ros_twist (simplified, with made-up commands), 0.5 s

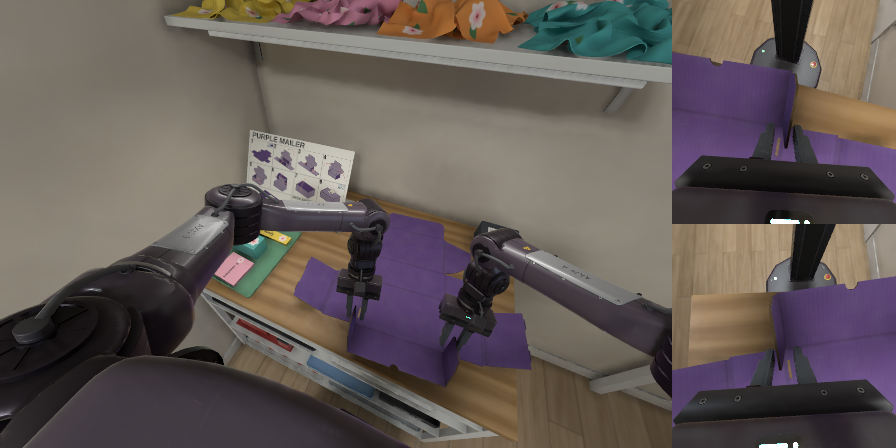R 435 -139 57, -43 1 -90, -5 100 4, 26. L 402 106 56, -42 -12 -90, -20 98 -4, 25. Base. Camera 129 34 725, 61 29 -74, 43 -90 0

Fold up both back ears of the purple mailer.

right_twist: {linear: {x: 0.182, y: -0.009, z: 0.069}, angular: {x: 0.05, y: -0.43, z: 0.06}}
right_gripper: {position: 0.070}
left_twist: {linear: {x: 0.174, y: 0.055, z: 0.069}, angular: {x: 0.06, y: -0.44, z: -0.05}}
left_gripper: {position: 0.069}
cmd_vel: {linear: {x: 0.000, y: 0.000}, angular: {z: 0.000}}
